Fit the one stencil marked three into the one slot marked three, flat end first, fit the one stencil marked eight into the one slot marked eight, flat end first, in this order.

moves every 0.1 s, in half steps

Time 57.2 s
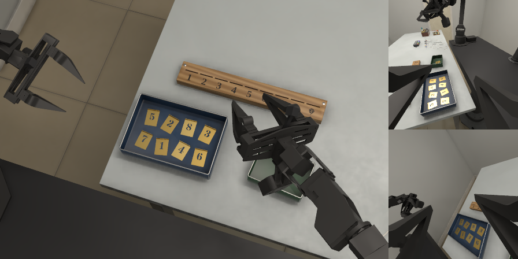C569 R509743354448524582582542539066 L425760364581535453443528423066

R500480500504500504500 L502488502502500498500
L514496503504498500500
L535506509508494505495
L561524511513492515500
L586542515518488523497
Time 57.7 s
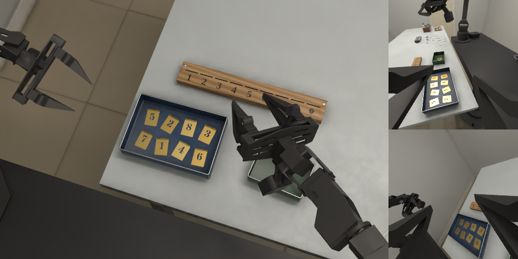C569 R509743354448524582582542539066 L428762365581539455444527422061

L598556516520486526500
L604564518522482528497
L604566518522482528500
L606568519522482528497
L608570519522482526500
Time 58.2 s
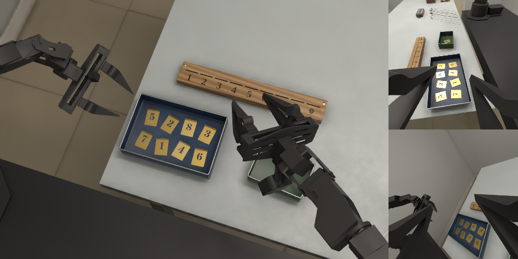C569 R509743354448524582582542539066 L449779368573562471447524418052

L608570521524482526500
L606570519524484526500
L606572517522484526500
L606572517522486524500
L604570518522486524500
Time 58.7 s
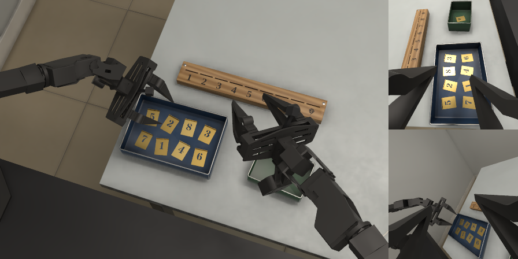C569 R509743354448524582582542539066 L467797371560579488453522415052

L598566516522488524500
L587562513520490522500
L573550510517492517500
L559534509515494513500
L545514508
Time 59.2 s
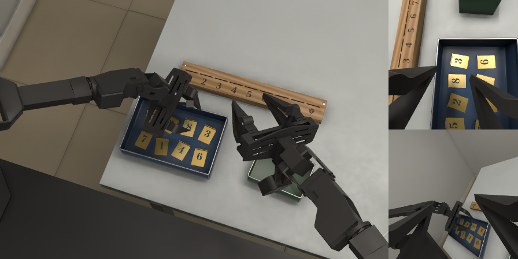C569 R509743354448524582582542539066 L480811373546589500456523413052

L531496508508498501500
hold
hold
L516480503504500496462
L522486500503500494500
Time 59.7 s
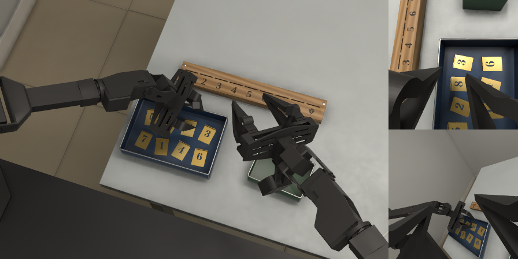C569 R509743354448524582582542539066 L482813374544590502456524413022

L532492497
L542504495505498494500
L550512492
L551520492507498493500
L548522492505498494500
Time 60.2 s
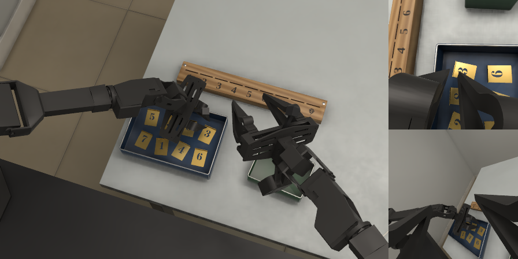C569 R509743354448524582582542539066 L487819373544590505457525413014

L542516497
L532510499
L522508498502500496500
L512510497
L510504495502502496500
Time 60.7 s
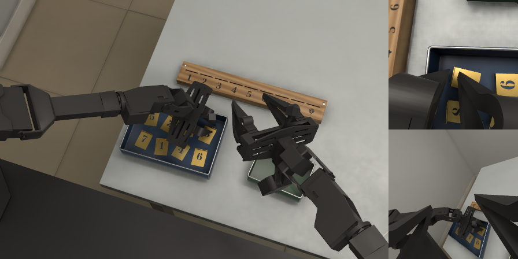C569 R509743354448524582582542539066 L490824372544589506458526413014

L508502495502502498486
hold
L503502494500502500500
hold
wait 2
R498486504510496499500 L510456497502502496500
